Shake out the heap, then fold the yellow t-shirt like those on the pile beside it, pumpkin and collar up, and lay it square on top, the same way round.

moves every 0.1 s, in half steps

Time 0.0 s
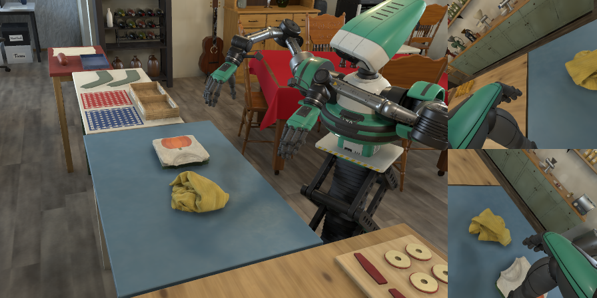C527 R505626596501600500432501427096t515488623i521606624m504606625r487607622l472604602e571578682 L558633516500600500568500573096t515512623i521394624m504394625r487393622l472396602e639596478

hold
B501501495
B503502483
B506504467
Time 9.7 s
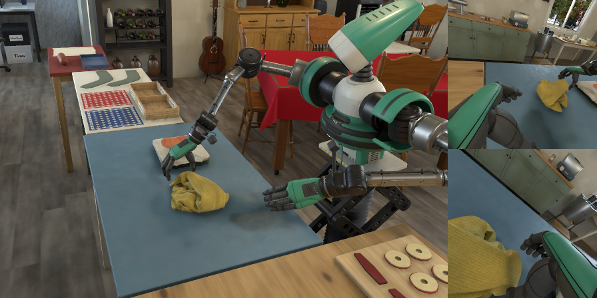C527 R468685555500600500408500462071t515504624i521591625m504589625r488590622l473591609e528599632 L551656489471565571592500538096t515512623i521394624m504394625r487393622l472396602e670611453

Rt500509500i500495500m500497500r500494500l500495501
Rt500503500i500496500r500498500l500498500
Rt500504500i500495500m500495500r500497500l500498500
Rt500506500i500496500r500496500l500497500
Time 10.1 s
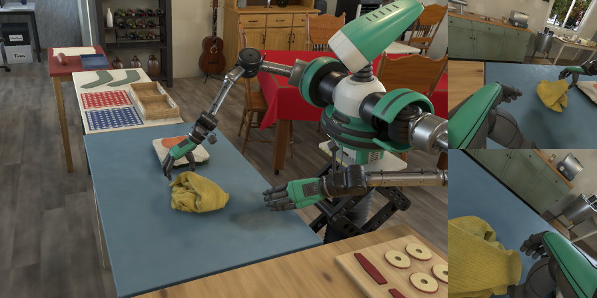C527 R468685555500600500408500462063t515508625i521586625m504586625r488586622l472587609e528599632 L551656489471565571592500538096t515512623i521394624m504394625r487393622l472396602e670611453

R502500501t501520498i500489500m500494499r500495500l500496500
Rt500503500i500497500m500498500r500498500l500499500
Rt499494500i500502500m500501500r500502500l500503500
R500500500m500502500l500503500
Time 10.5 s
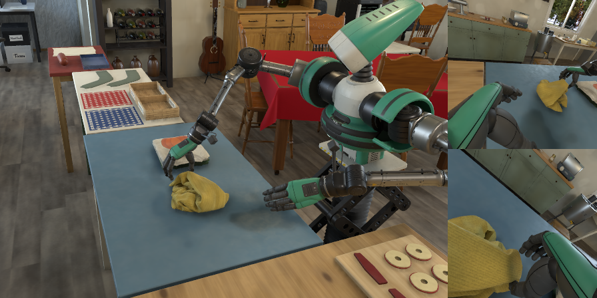C527 R468685555500600500408500462056t515513625i521583625m504584625r488584622l472587609e528599632 L551656489471565571592500538096t515512623i521394624m504394625r487393622l472396602e670611453

Rt500494500m500501500
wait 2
Rt500501500r500495500l500495500
Rt500512499i500494500m500497500r500494500l500494500
Rt500503500i500498500m500498500r500498500l500499500
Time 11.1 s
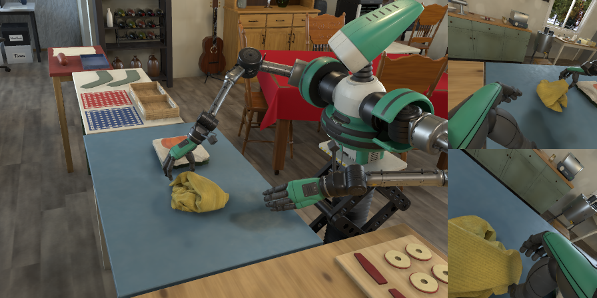C527 R468685555500600500408500462060t515510624i521584625m504584625r488582622l472584609e528599632 L551656489471565571592500538096t515512623i521394624m504394625r487393622l472396602e670611453

Rt500507500i500496500m500497500r500497500l500498500
Rt500497500i500499500m500498500r500501500l500501500
Ri500499500
Rt500501500i500496500m500495500r500497500l500497500
Rt500504500i500498500m500499500r500495500l500495500
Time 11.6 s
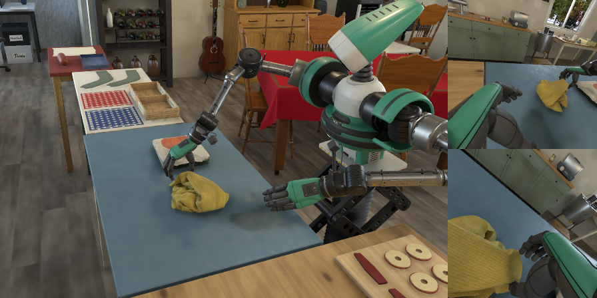C527 R468685555500600500408500462052t515514624i521580625m504581625r488581622l472583609e528599632 L551656489471565571592500538096t515512623i521394624m504394625r487393622l472396602e670611453

Rt501518497i500491499m500496499r500495500l500495500
Rt500501500i500499500m500499500r500498500l500499500
Rt501512498i500492499m500494499r500495500l500495500
Rt499493501i500502500m500499500r500501500l500501500
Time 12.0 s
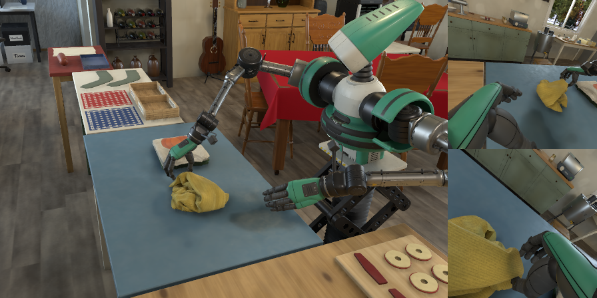C527 R468685555500600500408500462038t515523623i521574625m504577625r488576622l472578609e528599632 L551656489471565571592500538096t515512623i521394624m504394625r487393622l472396602e670611453

Rt500499501i500498500m500496500r500497500l500497500
Rt500502500i500498500m500499500r500496500l500496500
Rt502521495i500489498m500495499
Rt503533489i499483496m500492498r500496500l500496500
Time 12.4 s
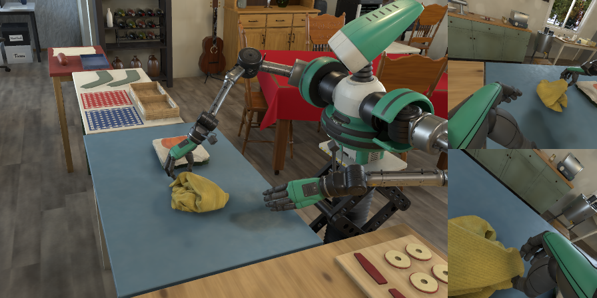C527 R468685555500600500408500462027t516529623i521569624m504573624r488570622l472572609e528599632 L551656489471565571592500538096t515512623i521394624m504394625r487393622l472396602e670611453

Rt502522492i500488497r500497500l500497500
Rt500504499i500496500m500496500r500495500l500495500
Rt499495503i500499501r500495500l501495500
Rt499492504i500500501m500500501r500496500l501496500
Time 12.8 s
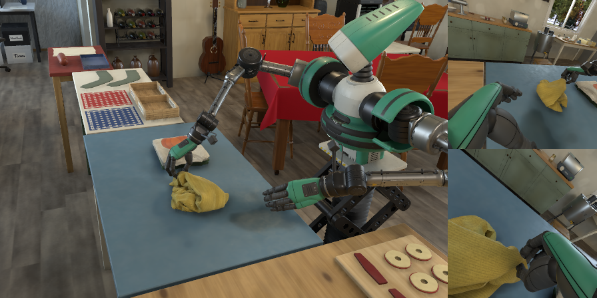C527 R468685555500600500408500462004t517544619i521561624m504566624r488565622l472567610e528599632 L551656489471565571592500538096t515512623i521394624m504394625r487393622l472396602e670611453

Rt499492504m500500501r500496500l500496500
Rt499494503i500502501
Rt500495502
Rt500497501r500498500l500498500
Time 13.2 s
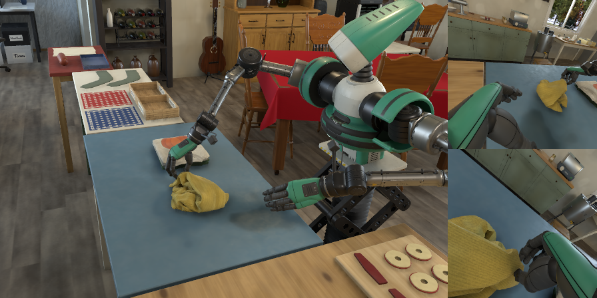C527 R468685555500600500408500462015t515535623i521562625m504566625r488561622l472563610e528599632 L551656489471565571592500538096t515512623i521394624m504394625r487393622l472396602e670611453

Rm500499500
Rt500498500
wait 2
Rt500499501
Rt500499501
Ri500501501
Rm500500501
Rr500499500l500499500
Ri500499500
Rt500501500m500499500r500498500l500499500
hold
Ri500499500l500499500
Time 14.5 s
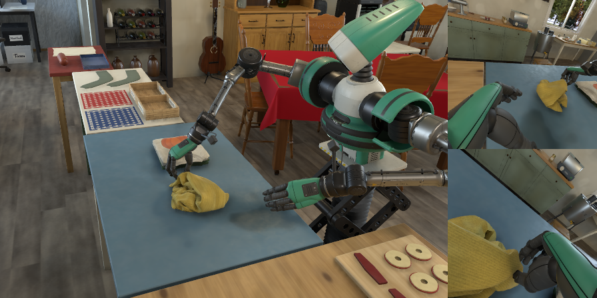C527 R468685555500600500408500462016t515532624i521563626m504565625r488558622l472561609e528599632 L551656489471565571592500538096t515512623i521394624m504394625r487393622l472396602e670611453

hold
Rm500499500
Rt500501500
Ri500499500
Rr500499500l501499500
Rm500499500
Rt500501500
Ri500499500l500499500
Rr500499500
hold
Rm500499500l500499500
Rt500501500
Ri500499500
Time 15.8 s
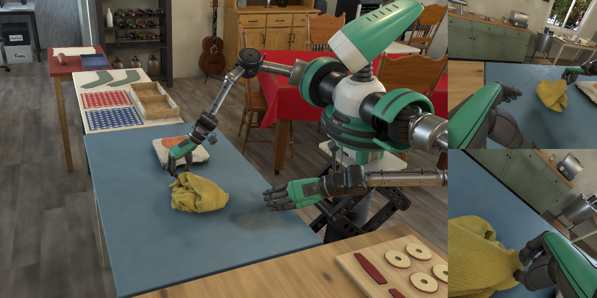C527 R468685555500600500408500462011t516535624i521560626m504562625r488556622l473557609e528599632 L551656489471565571592500538096t515512623i521394624m504394625r487393622l472396602e670611453

Rr500499500
hold
Rm500499500l500499500
hold
Rt500501500
Ri500499500
Rr500499500
hold
Rm500499500
Rl500499500
Rt499501500
Ri500499500
Rr500499500
Rt500501500
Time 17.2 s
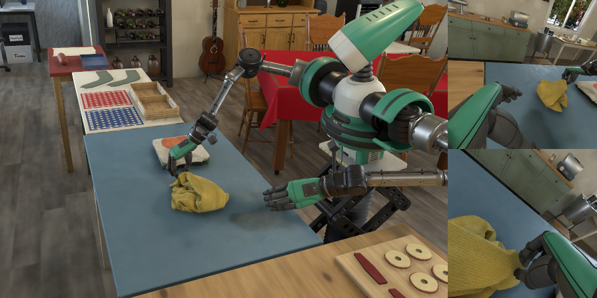C527 R468685555500600500408500462006t515537624i521557626m504560625r488553622l472556609e528599632 L551656489471565571592500538096t515512623i521394624m504394625r487393622l472396602e670611453

Rm500499500l500499500
Ri500499500
hold
Rt500503499i500498499m500499500r500499500
Rt502516494i500492496m500495498
Rt504529486i499485493m500492496
Rt506538478i499479490m500489495
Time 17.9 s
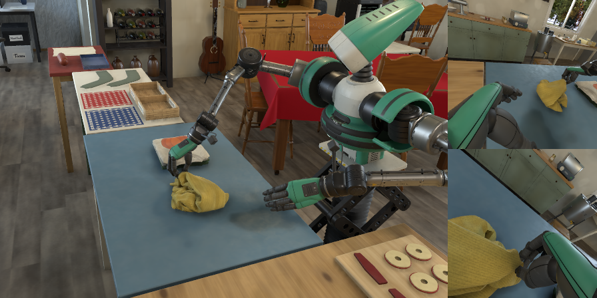C527 R468685555500600500408500462000t515542623i521556625m504555624r488552622l472555609e528599632 L551656489471565571592500538096t515512623i521394624m504394625r487393622l472396602e670611453

Rt506536478m500492496
hold
Rt506535478i499477489r500499500l500499500
hold
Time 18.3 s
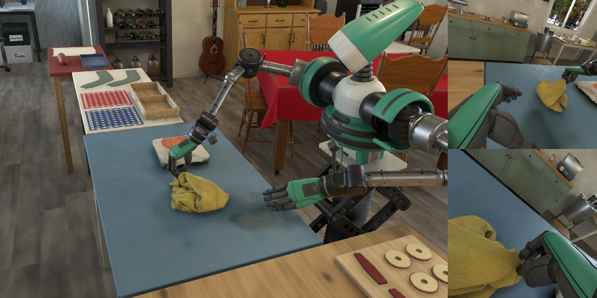C527 R468685555500600500408500462000t515544622i521557625m504553623r488552622l472554609e528599632 L551656489471565571592500538096t515512623i521394624m504394625r487393622l472396602e670611453

hold
Rm501493497
R500498500
R501484498
R503466495
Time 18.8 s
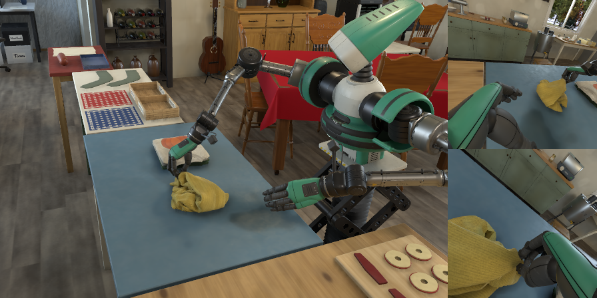C527 R468684555500600500408500462000t515546622i523557625m504554623r488551622l472554609e528598632 L551656489471565571592500538096t515512623i521394624m504394625r487393622l472396602e670611453

R509448494
R511434493
R512426491
R514422490
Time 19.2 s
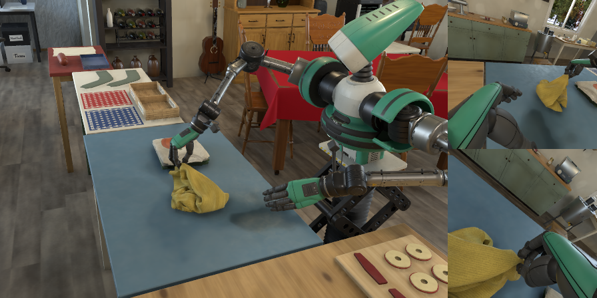C527 R470671553500600500408499462000t515546622i523557625m504554623r488551622l472554609e530592634 L551656489471565571592500538096t515512623i521394624m504394625r487393622l472396602e670611453

R515422488496500499500
R515420488489500499500
R517422485483500498500
R517422485481498497500
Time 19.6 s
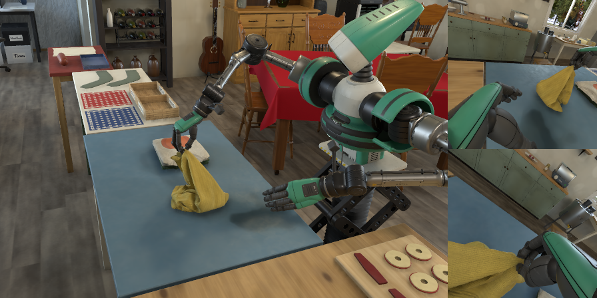C527 R473655551500600493408497462000t515546622i523557625m504554623r488551622l472554609e533586638 L551656489471565571592500538096t515512623i521394624m504394625r487393622l472396602e670611453

R518424483477498498500
R519424485477498498500e511496532
R520424482477498498500
R518424483477498498500
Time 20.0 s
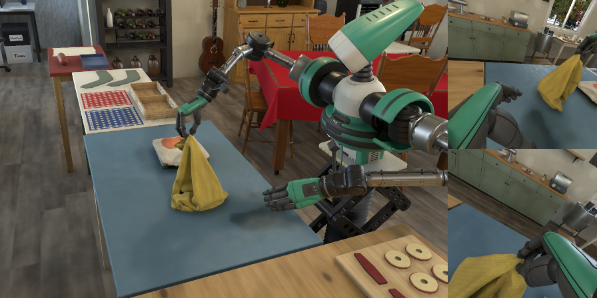C527 R477642547501598479408493461000t515546622i523557625m504554623r488551622l472554609e535584644 L551656489471565571592500538096t515512623i521394624m504394625r487393622l472396602e670611453

R518424483475498498500
R519424485475498498500
R518424483477498498500
R518424483477498498500
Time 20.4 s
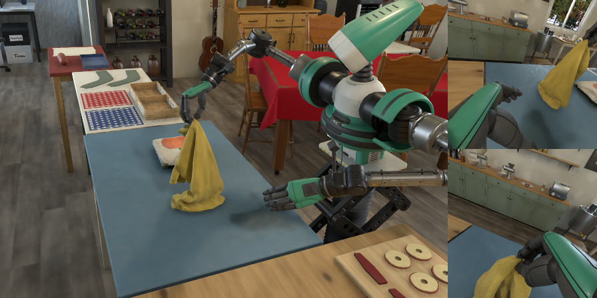C527 R481624542503592461408487462000t514546622i523557625m504554623r488551622l472554609e538582648 L551656489471565571592500538096t515512623i521394624m504394625r487393622l472396602e670611453

R519424485477498498500
R519426487475496498500
R518424489477496498500e507504519
R517424494477496498500
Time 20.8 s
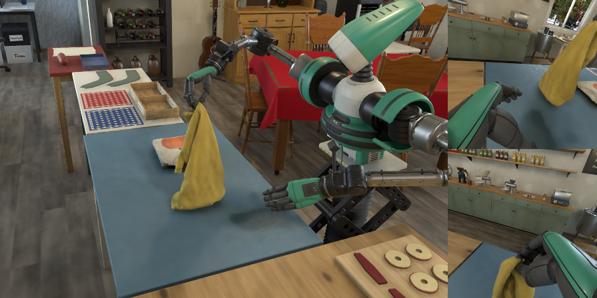C527 R485608539505584446409482463000t514546622i523557625m504554624r488551622l472554609e539582652 L551656489471565571592500538096t515512623i521394624m504394625r487393622l472396602e670611453

R515422494477494498500
R515422496477494498500
R515422496478494495500
R515422496479494497500
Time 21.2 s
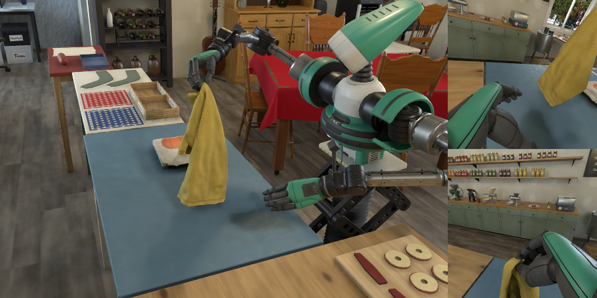C527 R488594537508576435410478463000t514546622i523557625m504554624r488551622l472554609e541581654 L551656489471565571592500538096t515512623i521394624m504394625r487393622l472396602e670611453

R515424496477494498500t506532480
R515424496477494498500
R515424496477494498500
R515422496477494498500e498502499
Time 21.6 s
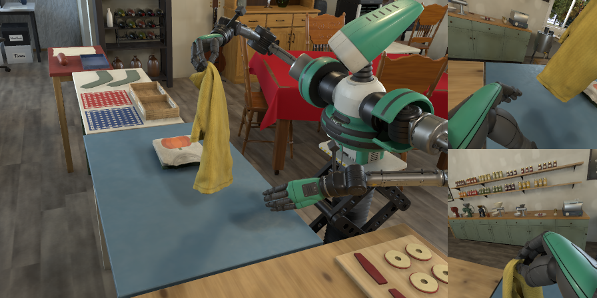C527 R492576536513563423411473463000t514546622i523557625m504555624r488551622l472554609e542580655 L551656489471565571592500538096t515512623i521394624m504394625r487393622l472396602e670611453

R517422495479494497500e497502497
R515424496479494497500
R515426496477494498500
R514428496477494498500
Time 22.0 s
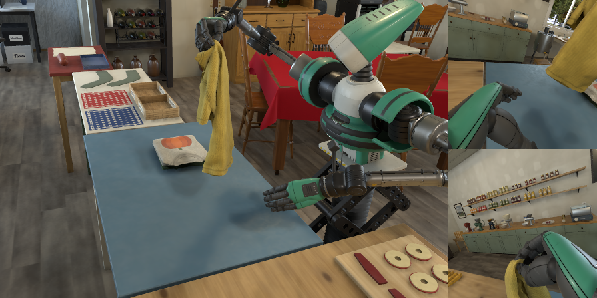C527 R495560534517550415412468464000t514546622i523557625m504555624r488551622l472554609e541580654 L551656489471565571592500538096t515512623i521394624m504394625r487393622l472396602e670611453

R514438496481494497500
R511450495485496498500
R507468496491498498500
hold
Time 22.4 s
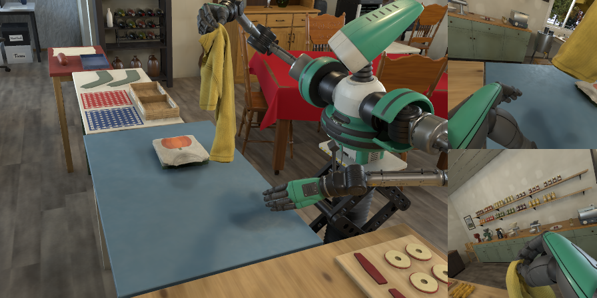C527 R497549533521540411413466464000t514547622i523557625m504555624r488551622l472554609e541579652 L551656489471565571592500538096t515512623i521394624m504394625r487393622l472396602e670611453

hold
hold
hold
hold
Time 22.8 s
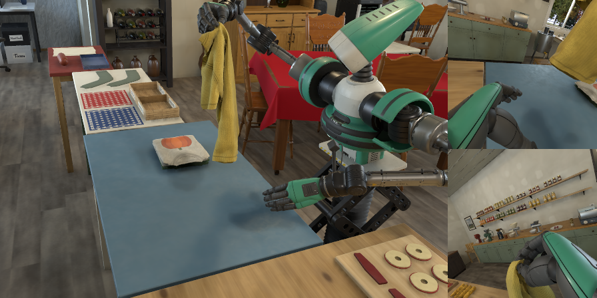C527 R497549533521540411413466464000t514547622i523557625m504555624r488551622l472554609e541579652 L551656489471565571592500538096t515512623i521394624m504394625r487393622l472396602e670611453

hold
hold
hold
hold
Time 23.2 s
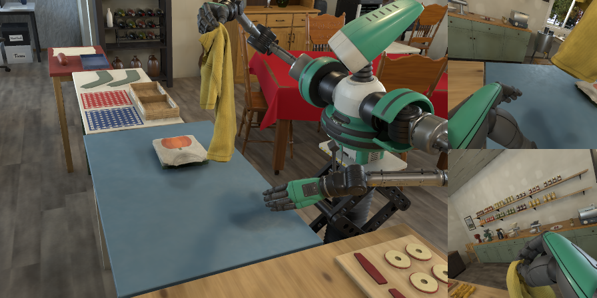C527 R497549533521540411413466464000t514547622i523557625m504555624r488551622l472554609e541579652 L551656489471565571592500538096t515512623i521394624m504394625r487393622l472396602e670611453

hold
hold
hold
hold
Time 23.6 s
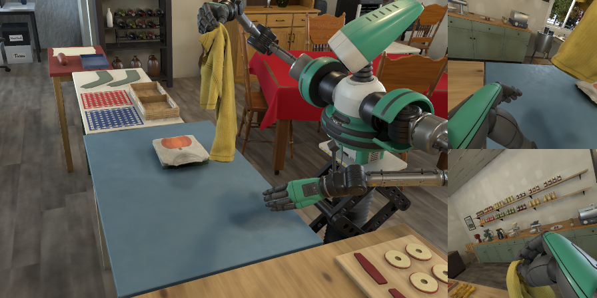C527 R497549533521540411413466464000t514547622i523557625m504555624r488551622l472554609e541579652 L551656489471565571592500538096t515512623i521394624m504394625r487393622l472396602e670611453

hold
hold
hold
hold
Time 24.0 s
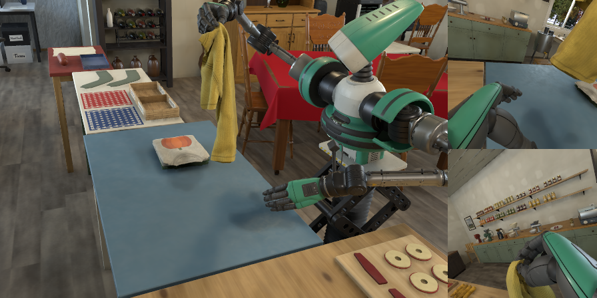C527 R497549533521540411413466465000t514547622i523557625m504555624r488551622l472554609e541579652 L551656489471565571592500538096t515512623i521394624m504394625r487393622l472396602e670611453

hold
hold
hold
hold
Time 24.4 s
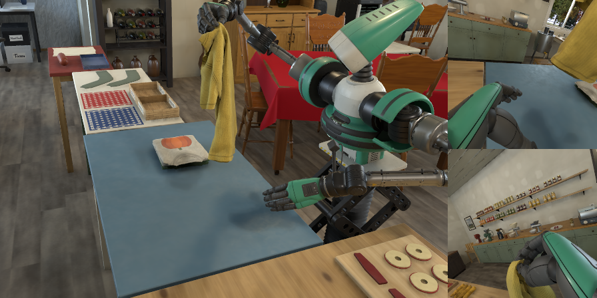C527 R497549533521540411413466465000t514547622i523557625m504555624r488551622l472554609e541579652 L551656489471565571592500538096t515512623i521394624m504394625r487393622l472396602e670611453

hold
hold
R501506504500496500500 L491488498505500503500
R504512507498492501500 L482474496509500504500
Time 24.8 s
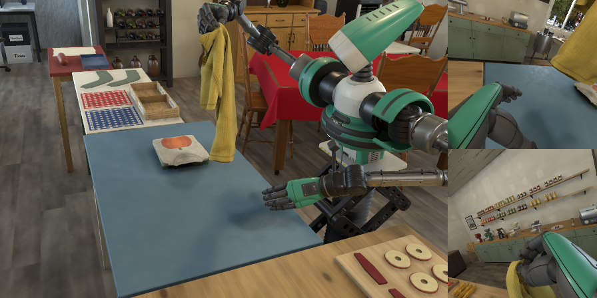C527 R497549533522540411413466464000t514547622i523557625m504555624r488551622l472554609e541580653 L550656489471564571592500538096t515512623i521394624m504394625r487393622l472396602e670611453

R504522514498488501500 L473458493514500507500
R505528517500484500500 L466448490519500508500
R506534517500482500500e495526514 L462442489519500508500
R508534516500482500500e497522513 L462440489519500508500
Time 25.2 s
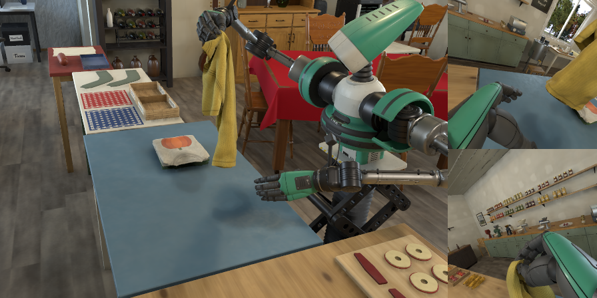C527 R499555537530540413417466455000t514547621i523557625m504555624r488551622l472554609e539585655 L544645487468554578593500538096t515512623i521394624m504394625r487393622l472396602e665612451

R508532516500482500500e497522511 L464440489521500509500
R506532517500482500500e494528508 L464442489521500509500
R508532514500480500500 L462442489521500509500
R506534515500480500500 L460442490520500507500
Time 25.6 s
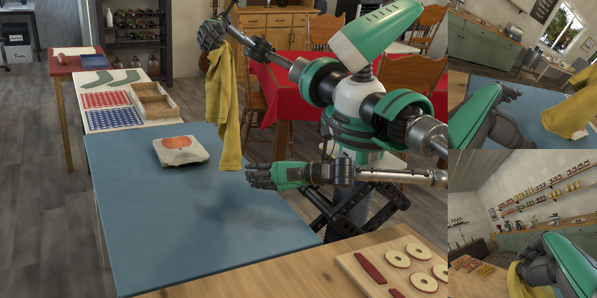C527 R501563540543540419425465443000t514547621i523557625m504555624r488551622l472554609e538591657 L535631485465538586593500537096t515512623i521394624m504394625r487393622l472396602e659613449

R506532517500482500500 L462440489521498509500
R508534516500482500500e500516508 L463442491519498509500
R510532516500480500500 L463442491519500509500
R508532516500482500500 L463442491520500507500
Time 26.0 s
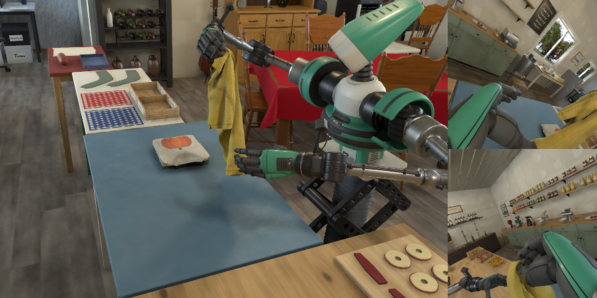C527 R503569544553540425433465434000t514547621i523557625m504555624r488551622l472554609e538595658 L527619483464524590593501537096t515512623i521394624m504394625r487393622l472396602e652614448

R506536515502482499500 L462444489520500507500
R506532515500482500500 L463444491519500508500
R505526511500484500500 L469454492517498508500e471520499
R504518509500488500500 L480466493514498505500e475520500
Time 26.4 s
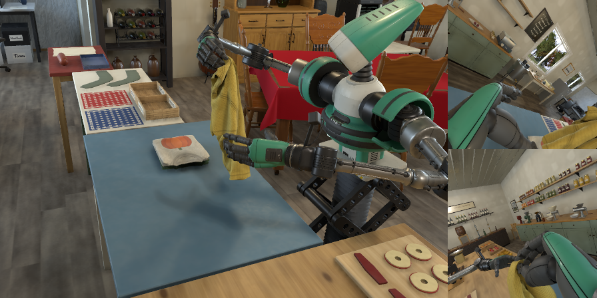C527 R504576547561540432441465427000t514547621i523557625m504555624r488551622l472554609e537598658 L520608482463510592593500538096t515512623i521394624m504394625r487393622l472396602e645616448

R505508505 L491484496e488514501
L498490499502500501500
hold
R500500500
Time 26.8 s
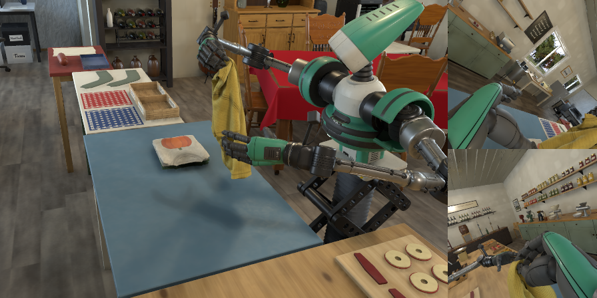C527 R505576547562540433442465426000t514547621i523557625m504555624r488551622l472554609e537598658 L519606481462508592593500538096t515512623i521394624m504394625r487393622l472396602e643617448

hold
hold
hold
R501500498 L502500499
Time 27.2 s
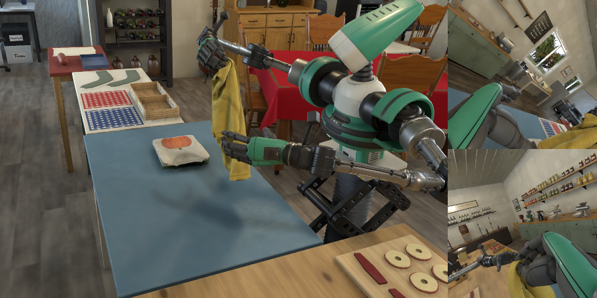C527 R505576547562540433442465426000t514547621i523557625m504555624r488551622l472554609e537598658 L519606481462508592593500538096t515512623i521394624m504394625r487393622l472396602e643617448

hold
hold
hold
hold
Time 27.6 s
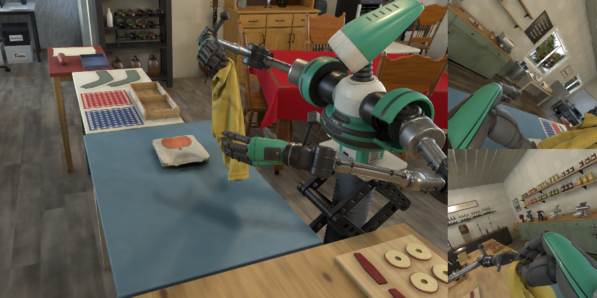C527 R505577547562540433442465426000t514547621i523557625m504555624r488551622l472554609e537598658 L519607481462508592593500538096t515512623i521394624m504394625r487393622l472396602e643617448

hold
hold
hold
hold
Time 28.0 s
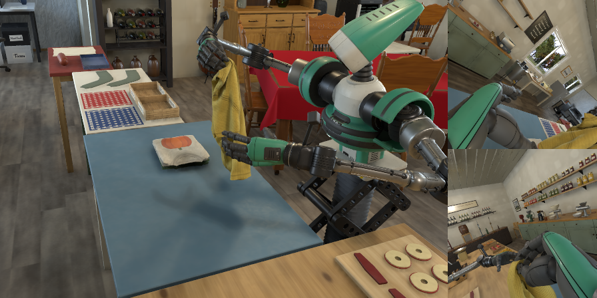C527 R505577547562540433442465426000t514547621i523557625m504555624r488551622l472554609e537598658 L519606481462508592593500538096t515512623i521394624m504394625r487393622l472396602e643617448

hold
hold
hold
hold
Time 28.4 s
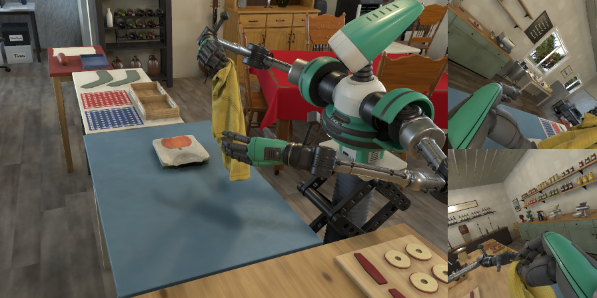C527 R505577547562540433442465426000t514547621i523557625m504555624r488551622l472554609e537598658 L519606481462508592593500538096t515512623i521394624m504394625r487393622l472396602e643617448

hold
hold
hold
hold
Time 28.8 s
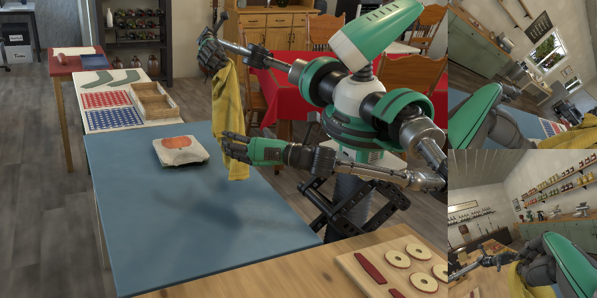C527 R505577547562540433442465426000t514547621i523557625m504555624r488551622l472554609e537598658 L519606481462508592593500538096t515512623i521394624m504394625r487393622l472396602e643617448

hold
hold
hold
hold
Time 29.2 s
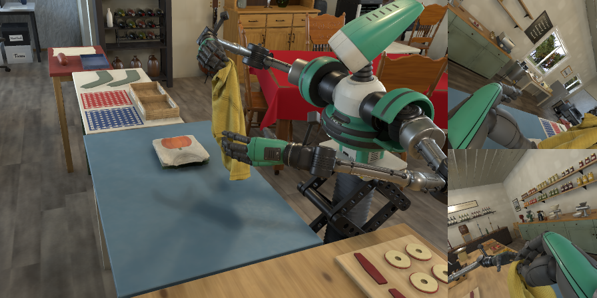C527 R505577547562540433442465426000t514547621i523557625m504555624r488551622l472554609e537598658 L519606481462508592593500538096t515512623i521394624m504394625r487393622l472396602e643617448

L488500516500508500500t500499500i500501500m500501500r500501500l500501500
L473502530500516500500t500494502i500503501m500502500r500504500l500503502e453524504
L456504545498524501500t500480504i500510503m500506501r500504500e422536510
L447508549500532500500t500495501i500505501m500503500r500502500l500501500e402546521
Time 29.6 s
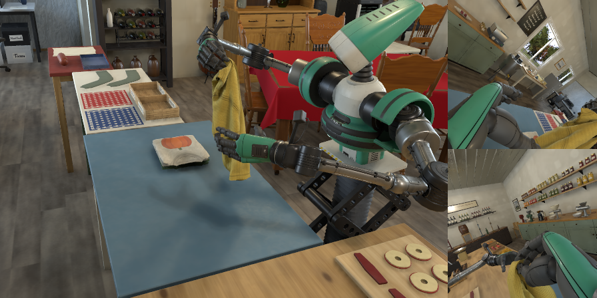C527 R505577547562540433442465426000t514547621i523557625m504555624r488551622l472554609e537599658 L513607488475509596597500525087t515501626i521400626m504398626r488397622l472398604e634622449

L444506556500536500500i500503500m500505500r500504500l500502501e388542531
L445508558500536500500t500503500i500498500m500499500r500505500l500503502e387530542
L447506559498534501500t500484502i500504501m500504501r500505500l500502501e392512547
L453504558501534502500t500498499i500497498m500504499r500503500l500504502e394500553
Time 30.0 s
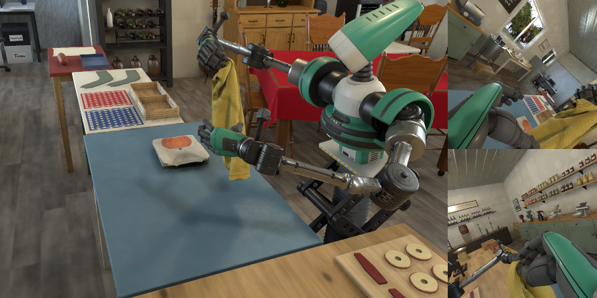C527 R505576547562540433442465426000t514547621i523557625m504555624r488551622l472554609e537598658 L504609498497509600600500503084t515500626i521403627m504399626r488402622l472402606e611628457

R501500502 L461506558500536500500t500497498i500504498m500510499r500505500l500503501e402496559
L467504556500536500500t500501497i500503498m500510499r500507500l500504502
L472502553500536500500t500499499i500504498m500505500r500505500l500505502
L476502550500534500500t500496500i500507499m500505500r500505500l500505502
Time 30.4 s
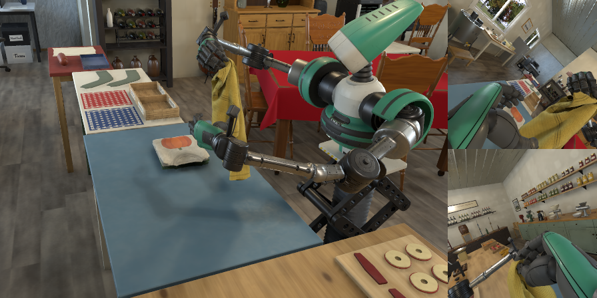C527 R505577547562540433442465426000t514547621i523557625m504555624r488551622l472554609e537599658 L497610511527508596596500473071t515496624i521409625m504410625r488409622l472408608e591625470

L483502544500528500500t500495500i500505500m500505500r500505500l500505501
L487502537498520501500i500505500r500505500
L493502520498510501500t500490500i500505500r500504500
L498500507500504500500t501480499i500511500m500505500
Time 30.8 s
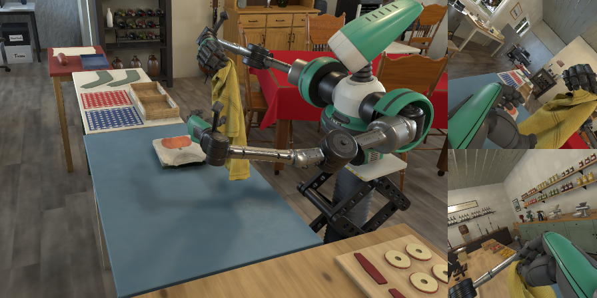C527 R505577547562540433442465426000t514547621i523557625m504555624r488551622l472554609e537598658 L495610517538509592592500462056t515487624i521416625m504415625r488414622l473413609e580618483

Lt500501500i500501500m500501500
hold
hold
hold
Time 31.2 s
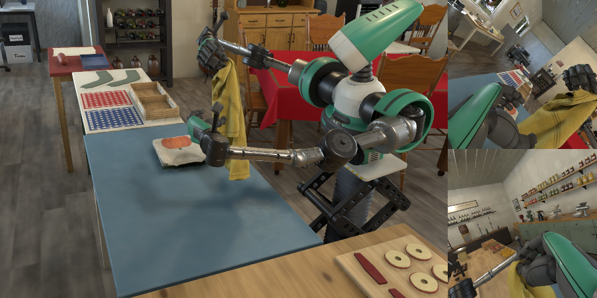C527 R505577547562540433442465426000t514547621i523557625m504555624r488551622l472554609e537599658 L495610517538509592592500461058t515490624i521416625m504416625r488415622l473413609e579618484

L499500511i500499500
L499502521t500503500i500497500m500497500r500498500l500498500
L497502530
L495502535
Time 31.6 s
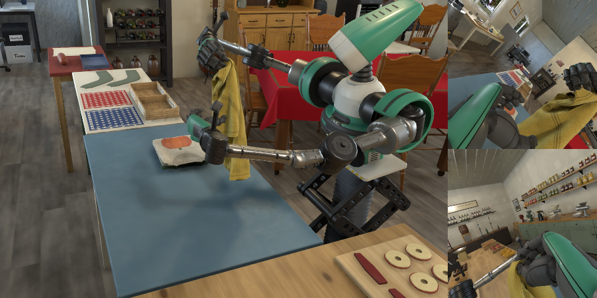C527 R505577547562540433442465426000t514547621i523557625m504555624r488551622l472554609e537599658 L495611520539509592592500461063t515492624i521414625m504414625r488414622l473411609e580620483

L496502540t500503500i500498500m500498500r500498500l500499500
L499504544r500498500
L507502542
L513500540
